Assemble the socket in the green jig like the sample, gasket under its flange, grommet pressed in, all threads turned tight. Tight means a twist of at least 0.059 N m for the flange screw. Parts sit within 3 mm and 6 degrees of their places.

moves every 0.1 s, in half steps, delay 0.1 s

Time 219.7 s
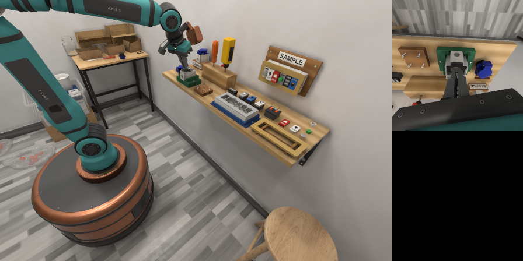C542 R494587470523594526413507549006

R504498506474420503503
R506498506474420503500
R506498504474420503503
R506498504476420503500
R506500502474420503503
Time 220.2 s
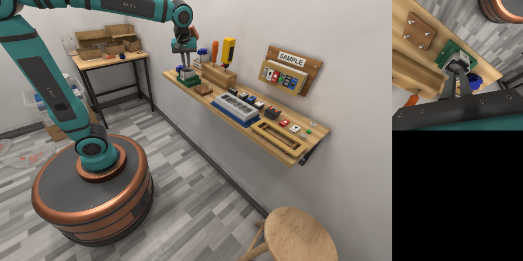C542 R495588471508598516401509490011

R508500502476424503500
R506500502476430503506
R506498502482442503500
R504498500486456503500
R502498500492474502500
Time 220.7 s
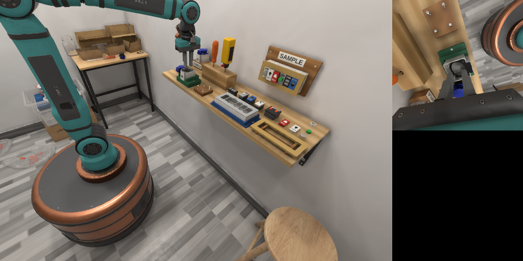C542 R497588472501600503418502443020

hold
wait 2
R498498500500500500500
R500500500
R500508500
R500520500
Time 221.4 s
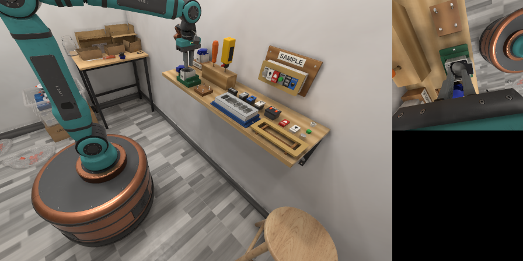C542 R497588472500600501421500439020

R500526500
R498524500
R498520500
R498518498
R498512498
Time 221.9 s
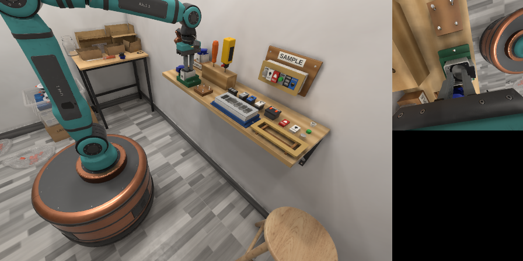C542 R497593472500600501421500439020

hold
R498500500
hold
hold
R500498498500500500512
hold
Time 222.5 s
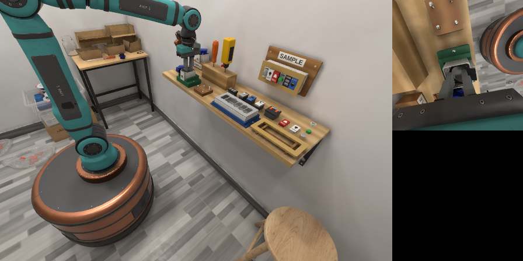C542 R497595472500600501421500439020

hold
R498498500
hold
hold
hold
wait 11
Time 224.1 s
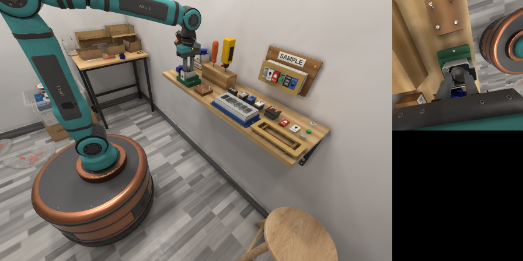C542 R497595472500600500421500439027

hold
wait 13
R500498500500500498511
hold
hold
hold
